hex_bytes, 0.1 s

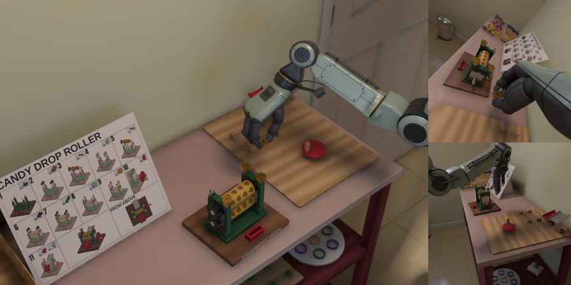R 137 1176 1368, 1 100 1, -89 1 -46, 14, tips 20 40 148, 31 75 150, 7 71 149, -14 52 68. Base. Camera 1358, 0 66 75, 100 0 0

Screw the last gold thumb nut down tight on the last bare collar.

8599147AD8028026F5FF1800800800800800800800800800800800800800800800
